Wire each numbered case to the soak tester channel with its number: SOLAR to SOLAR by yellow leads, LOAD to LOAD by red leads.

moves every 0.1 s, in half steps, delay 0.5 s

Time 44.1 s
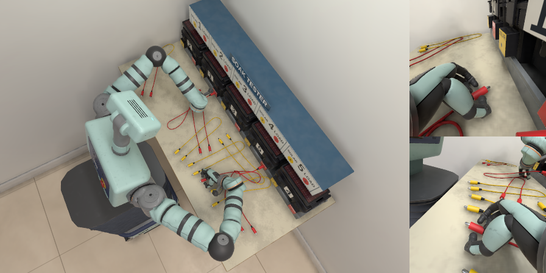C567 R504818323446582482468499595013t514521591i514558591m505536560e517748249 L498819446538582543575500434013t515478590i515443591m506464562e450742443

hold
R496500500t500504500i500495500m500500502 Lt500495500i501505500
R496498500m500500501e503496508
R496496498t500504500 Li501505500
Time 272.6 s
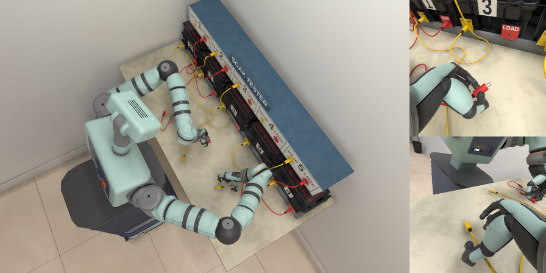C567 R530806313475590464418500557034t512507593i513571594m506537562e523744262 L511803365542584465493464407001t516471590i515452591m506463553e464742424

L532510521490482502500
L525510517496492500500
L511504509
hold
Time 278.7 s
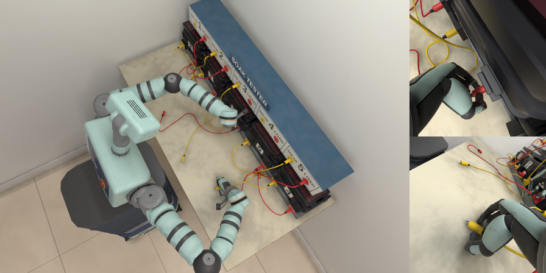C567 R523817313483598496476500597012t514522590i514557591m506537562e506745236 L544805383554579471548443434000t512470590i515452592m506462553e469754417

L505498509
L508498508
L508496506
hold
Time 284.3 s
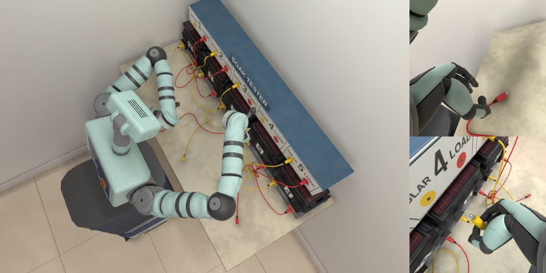C567 R546759362503577564542557430000t515533588i517542588m506538553e516718279 L451800402513593536594500465013t514478590i514443592m505464562e450743443

Ri505480482
Rt504523482 L498498499
hold
Rt504522483i505481483
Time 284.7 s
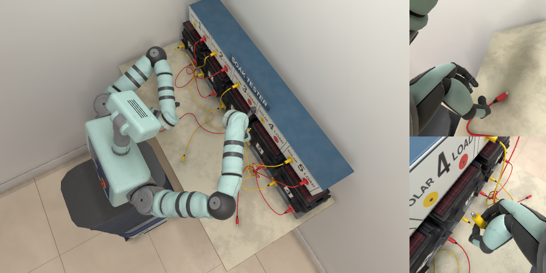C567 R546759363503576564543557430000t515534590i516542590m506538553e516718280 L451800402513593536594500465013t514478590i514443592m505464562e450743443

Rt503518487i504484487m500500498
Rt502513491i503488491
Rt501509493i502491493
Rt501506495i502495495m500501498
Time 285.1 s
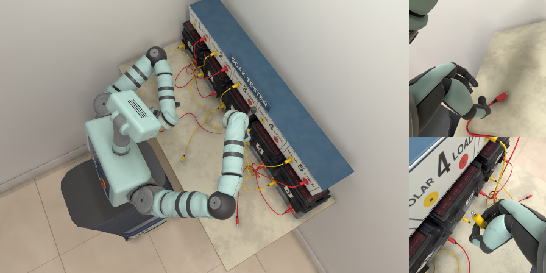C567 R546759363503576564543557430000t515535590i516542591m506538553e516718280 L451801402513593536594500465013t514478590i514443592m505464562e450743443

Rt500502497i501499498
Rt500500499i501501500m500500501
Rt500499499m500499503
Rm500498505
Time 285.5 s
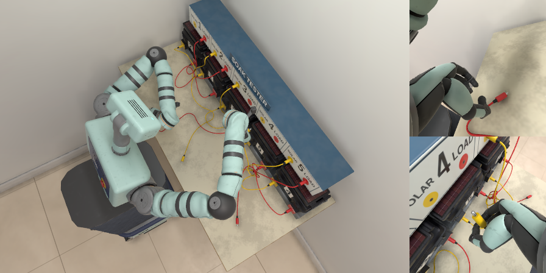C567 R546759363503576564543557430000t515534590i516542591m506538551e516718280 L451801402513593536594500465013t514478590i514443592m505464562e450743443

Rm500498505
Rt502510494i502491493
Rt503519487i503484486
Rt504521485i505482483m500501499
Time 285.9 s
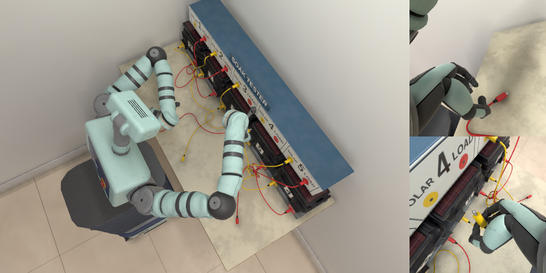C567 R546759363503576564543557430000t515533589i517543591m506539551e516718280 L451801402513593536594500465013t514478590i514443592m505464562e450743443

Rt503516489i504486488m500500498
Rt502512492i503489491
R496496500t502507495i503493495m500500498
R492494503t501503498i502497498m500500498 L499500502498498499500
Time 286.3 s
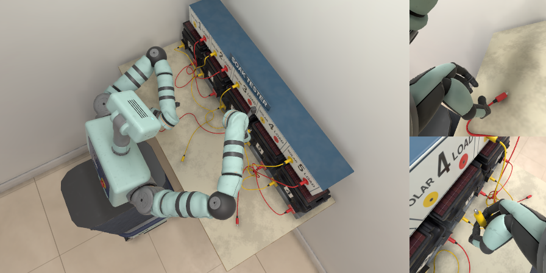C567 R546759363503576564543557430000t515534588i516542590m506537555e516718280 L451801402513593536594500465013t514478590i514443592m505464562e450743443

Rt500498500i501501500m500500498 L499500502497496501500
Rt500498501i501502501m500501499
Rm500501502
Rm500500503
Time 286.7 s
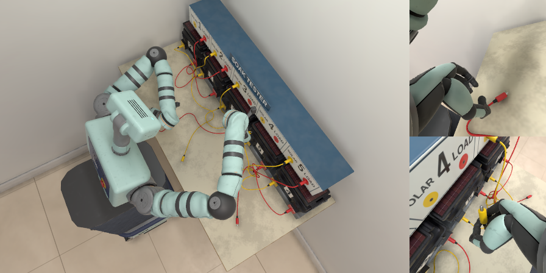C567 R546759363503576564543557430000t515535588i516542590m506537554e516718280 L451801402513593536594500465013t514478590i514443592m505464562e450743443

Rt502510494i502491493m500499504
Rt503518487i503483486
Rt504521484i505480482m499500500
Rt504517488i505483486m500500498
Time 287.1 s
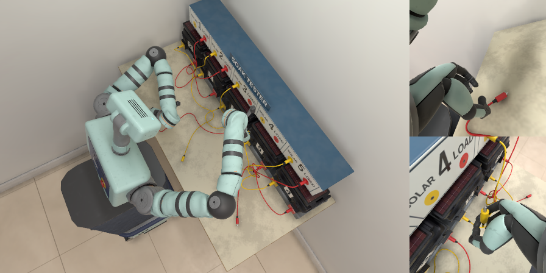C567 R545759363503576564543557430000t515533589i517544591m506537552e516718280 L451801403512593535594500467013t514478590i514443592m505464562e450744444

Rt503514491i504486490
Rt502508495i503492495m500500498
Rt501504498i502497498m500500498
Rt500499500i501501500m500500498
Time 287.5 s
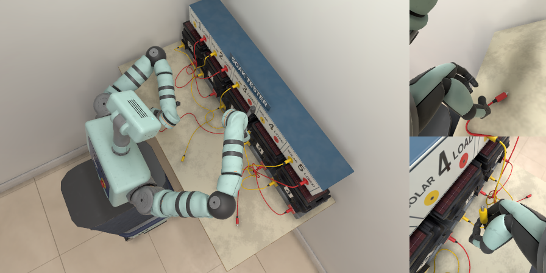C567 R545759363503576564543557430000t515534588i516543590m506537556e516718280 L451801403512593535594500467013t514478590i514443592m505464562e450744444

R495494502t500498500i501502500m500501499 L499500502498498499500
R489492504t500498500i499502500m500501501 L498502504497496501500
R489492506m500500503 L498504504497496501500
R489494506t501509496i501492495m500500504 L498504504496494500500
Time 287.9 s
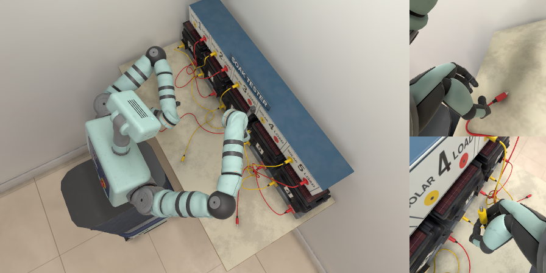C567 R545759363503576564543557430000t515535588i516542590m506537553e516718280 L451801403512593535594500467013t514478590i514443592m505464562e450744444

R489494506t503518488i503482486 L500502504496494500500
R489492506t504521484i505480482m499500500 L501502503496496500500
R489492506t504518487i505482485m500500498 L499502502496496500500
R489492506t503514491i504486490 L498502504497494501500
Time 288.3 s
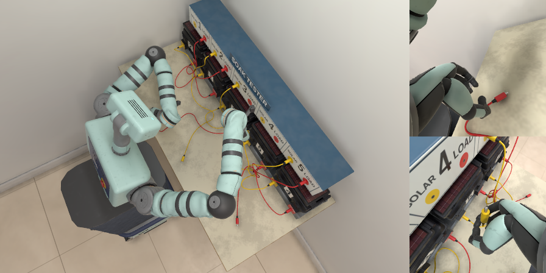C567 R544758364504576564543557430000t515533589i517544590m506538553e516717280 L451802403511594534595500469013t514478590i514443592m505464562e449744445

R491492507t502509494i503490493m500500498 L498504504497494501500
R491492507t501505497i502494496m500500498 L498504504496496500500
R489492506t500500499i501499499m500500498 L500502504496496500500
R489492506t500497500i501501500m500501498 L501502503497494501500
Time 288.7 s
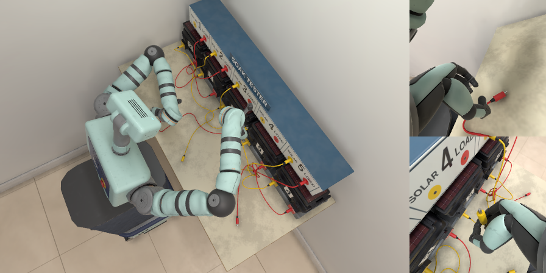C567 R542757365503576564543557430000t515535588i516542590m505537555e516717282 L452803404509595530596500473013t514478590i514443592m505464562e447746447

R489492504m500500501 L499504502497494501500
R489492504m500500503 L498504504496496498500
R489492506t501507496i501493495m500499505 L500502504496496498500
R489492506t503517489i503485487m500500503 L500502504496494500500
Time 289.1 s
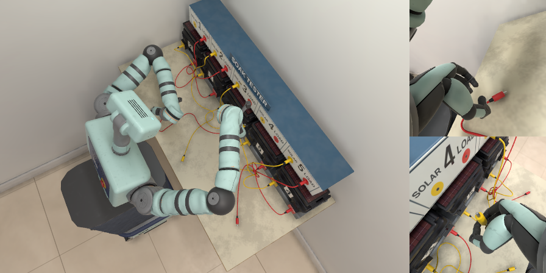C567 R540756367504576564543557430000t515534588i516542590m505537553e515716283 L452804405507596528597500476013t514478590i514443592m505464562e446747449

R489492506t504521485i505482483m500500501 L499502502496494500500
R491494507i505482484m500501498 L499502502497496501500
R491494505t504521486i505481484 L498504504497496501500
R489492504t504521485i505480483 L500504504496494500500
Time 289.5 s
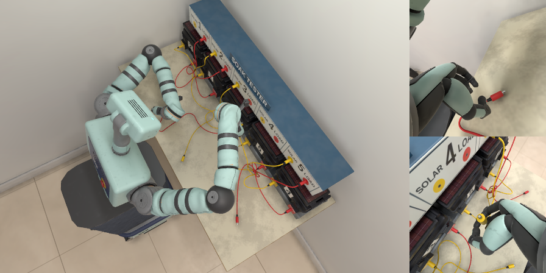C567 R539755368503576564543557430000t514532588i517543590m505537554e515715284 L452805406506596526598499480013t514478590i514443592m505464562e444749450

R489492506m500500499 L500502504496494500500
R489492506i506480481 L499502502497496501500
R489492506t504519485i505481483m500500498 L499502502497496501500
R489492504t503516488i504485486 L499502502496496500500
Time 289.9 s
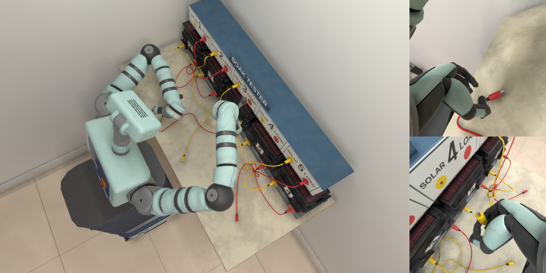C567 R537754370504576564543557430000t514534588i516542590m506538554e515715285 L452806407504597524599500484013t514478590i514443592m505464562e442750452

R489492504t503511492i504488491m500500498 L498504504
R489492506t502508495i503491494m500501498 L498504504498498499500
R489492506t503513492i504487490m500501499 L499504502
R489492504t504521484i505481482m500500501 L497504501
